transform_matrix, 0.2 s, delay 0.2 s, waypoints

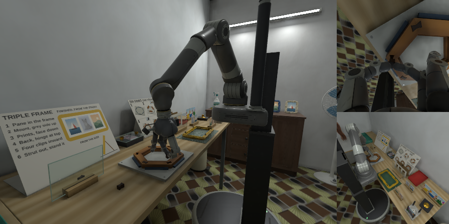R 255 506 67, -5 -12 -99, 86 -51 2, 5, tips 0 -17 158, 30 102 174, 0 11 160, -30 99 175. Base. Camera -61 1073 361, 48 -86 -16, -87 -49 0
matrix: 0.505 0.862 -0.046 0.255 0.854 -0.507 -0.118 0.506 -0.125 0.021 -0.992 0.067; gripper: 0.005; thumb: 0.000 -0.017 0.158; index: 0.030 0.102 0.174; middle: 0.000 0.011 0.160; ring: -0.030 0.099 0.175
base: 0.000 0.000 0.000

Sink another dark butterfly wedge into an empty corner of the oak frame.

matrix: 0.511 0.857 -0.064 0.253 0.847 -0.515 -0.132 0.508 -0.146 0.013 -0.989 0.066; gripper: 0.000; thumb: 0.000 -0.011 0.155; index: 0.030 0.109 0.169; middle: 0.000 0.003 0.155
